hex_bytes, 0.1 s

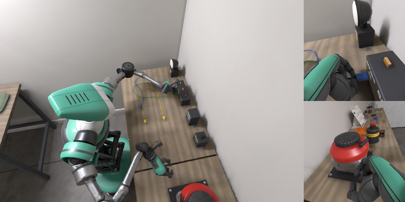R 108 1011 259, 70 70 12, 17 0 -99, 7, tips 18 31 106, 18 63 108, 6 44 74, -10 40 66, -22 39 60. L 163 1158 960, 44 88 17, 35 0 -94, 0, tips 15 -39 105, 19 -53 108, 7 -45 63, -10 -43 56, -22 -42 51. Base. Camera 1185, 0 81 58, 100 0 0

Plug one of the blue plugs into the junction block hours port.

800800800800800800EC280080080080080080080080080080080080080080080080F80A806800800800FED8008008008008008008008008008018017F2800800800800800800
